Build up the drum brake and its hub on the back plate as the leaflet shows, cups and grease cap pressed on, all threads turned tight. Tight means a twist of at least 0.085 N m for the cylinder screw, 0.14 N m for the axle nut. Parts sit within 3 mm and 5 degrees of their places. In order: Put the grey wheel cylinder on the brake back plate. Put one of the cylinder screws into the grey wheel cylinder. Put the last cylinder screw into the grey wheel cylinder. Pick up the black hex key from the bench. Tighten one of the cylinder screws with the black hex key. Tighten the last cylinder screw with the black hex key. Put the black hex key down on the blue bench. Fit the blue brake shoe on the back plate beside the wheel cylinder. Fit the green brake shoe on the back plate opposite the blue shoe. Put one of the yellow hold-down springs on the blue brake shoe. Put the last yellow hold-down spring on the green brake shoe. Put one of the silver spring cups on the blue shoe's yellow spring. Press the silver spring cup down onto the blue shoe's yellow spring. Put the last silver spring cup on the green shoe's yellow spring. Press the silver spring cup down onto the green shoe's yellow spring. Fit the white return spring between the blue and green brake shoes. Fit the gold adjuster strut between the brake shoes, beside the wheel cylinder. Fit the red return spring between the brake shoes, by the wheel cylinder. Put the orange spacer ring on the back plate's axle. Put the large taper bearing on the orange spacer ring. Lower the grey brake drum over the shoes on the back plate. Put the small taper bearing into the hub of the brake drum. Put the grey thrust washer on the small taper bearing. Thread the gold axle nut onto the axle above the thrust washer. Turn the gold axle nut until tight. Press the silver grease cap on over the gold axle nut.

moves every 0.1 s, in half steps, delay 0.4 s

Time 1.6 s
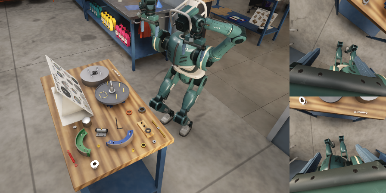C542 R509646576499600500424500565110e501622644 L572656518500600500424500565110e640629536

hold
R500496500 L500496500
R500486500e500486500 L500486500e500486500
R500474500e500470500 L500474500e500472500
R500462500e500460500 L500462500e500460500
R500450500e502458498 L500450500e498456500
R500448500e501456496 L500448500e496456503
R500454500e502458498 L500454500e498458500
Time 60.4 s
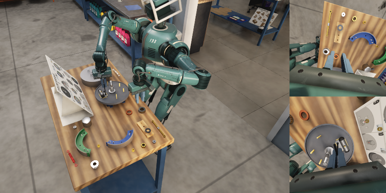C542 R436703505500600500404500471005e444621574 L494687452500600501414500449023e568645448

R498500498500384500500
R498500498498380500500
R498500498498382500500
R500500498500384500500
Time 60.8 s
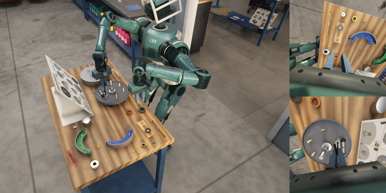C542 R436702505500600500430500429005e442623575 L494687452500600501414500449023e568645448

R502500498500382500500
R502500498500382500500
R502502498500382500500
R502502498500382500500e492516501
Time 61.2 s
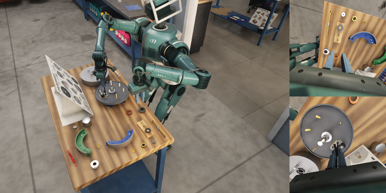C542 R435702504500600500511500401005e437628577 L494687452500600501414500449023e568645448

R502500500500382500500
R502500500500380500500
R502500500500382498500
R502500500500382498500
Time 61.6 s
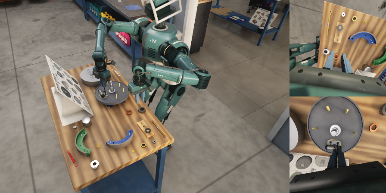C542 R436702504500600500583500445005e434633577 L494687452500600501414500449023e568645448

R502500500498380500500
R502500502498382500500e494508503
R502500502500382500500
R502500502500380500500
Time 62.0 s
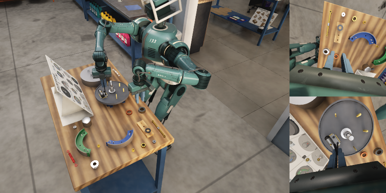C542 R436702504500600500596500529005e432636578 L494687452500600501414500449023e568645448

R500500502500382500500
R500500502500380500500
R500500502500380500500
R500502502500382500500
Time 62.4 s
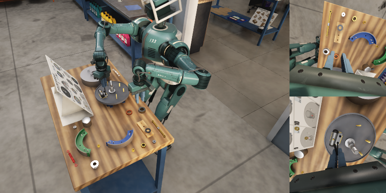C542 R436702504500600500539500592005e431639578 L494687452500600501414500449023e568645448

R500500502500390500500
R500500502500430500500
R500500500500472500500
hold
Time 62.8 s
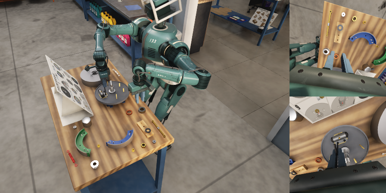C542 R436702504500600500453500588005e430642579 L494687452500600501414500449023e568645448

R500500500
hold
R500502500
R500504500e502494500
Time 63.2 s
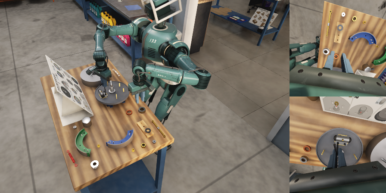C542 R436702504500600500421500561005e429644579 L494687452500600501414500449023e568645448

R500506500
R500506500
R500506500
R500508500
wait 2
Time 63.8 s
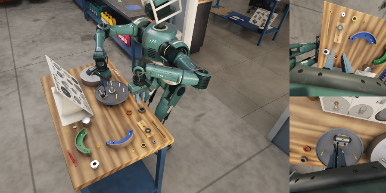C542 R436702505500600500421500561005e429644579 L494687452500600501414500449023e568646448

R500504498500550500500
R500504498500600500500
R500504498500618500500
R500504498500622500500
R500504498500620500500
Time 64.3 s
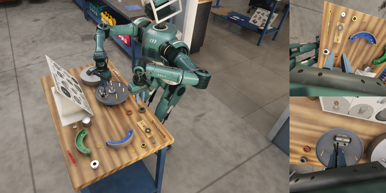C542 R436703505500600500421500561005e429644579 L494687452500600501414500449023e568646448

R500504498500620500500e506484497
R498504498500622500500
R498504498500622500500
R498504498500622500500
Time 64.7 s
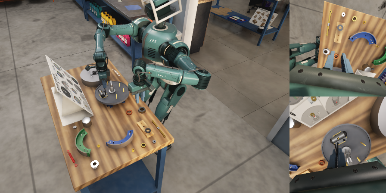C542 R436703504500600500488500599005e430642579 L494687452500600501414500449023e568646448

R496504499502622500500
R496504499502620500500
R496504501500618500500e509478496
R498504500500622502500
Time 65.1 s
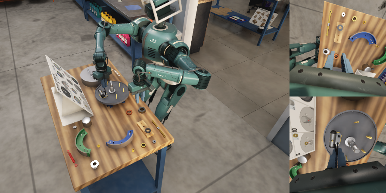C542 R436703504500600500569500572005e431639578 L495687452500600501414500449023e568645448

R498504500500620502500
R498504500502620500500
R496504501500622500500
R498504502500622500500
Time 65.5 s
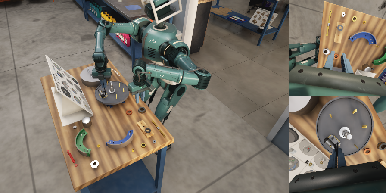C542 R436703504501600500600499492005e433636578 L495687452500600501414500449023e568645448

R498504502500622502500
R498504502502620502500
R498504502502622500500
R500504502502622500500e521474492
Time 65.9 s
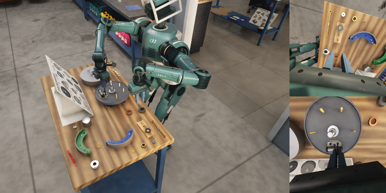C542 R435703504501600500557500418005e435632577 L494687452500600501414500449023e568645448

R500504502502620500500
R500504500502620502500
R500504500500612502500
R500502500500572502500
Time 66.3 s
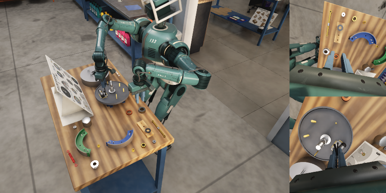C542 R435703504501600500471500404005e437628577 L495687452500600501414500449023e568645448

R500502500500528500500
hold
hold
R498496500500496500500
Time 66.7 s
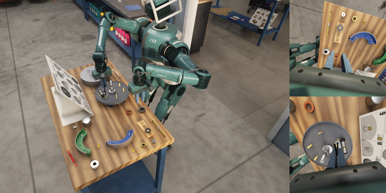C542 R436703505500600500409500459005e442623575 L495687452500600501414500449023e568645448

R498490500500484500500
R498490500500446500500
R498496498500404500500
R498500498500384500500
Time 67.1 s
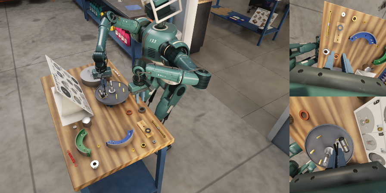C542 R436703505500600500404500471005e442622574 L494687452500600501414500449023e568645448

R500500498498382500500
R500500498498384500500
R500500498500382500500
R500500498500382500500
